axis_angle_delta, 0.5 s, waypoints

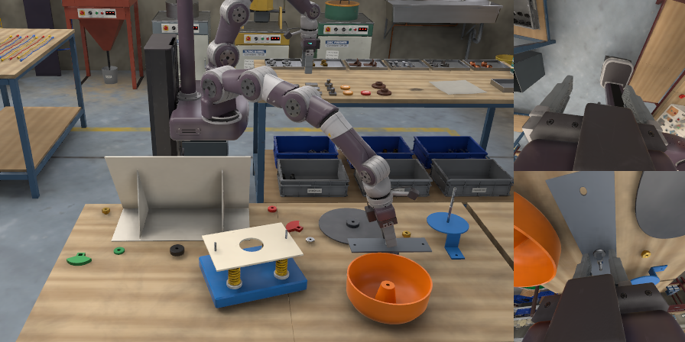R 535 -574 85, 30 0 -95, 0 100 0, 34. L 400 301 333, 0 0 -100, 0 -100 0, 94. Base. Camera 96 -1803 914, 5 89 -45, 100 -4 2

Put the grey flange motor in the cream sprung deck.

right position: 0.0 -0.1 0.0; rotation: 0.79 -0.61 -0.06 0.5; gripper: 0.0
left rotation: -0.02 -1.00 0.02 0.1
base: 0.0 0.0 0.0
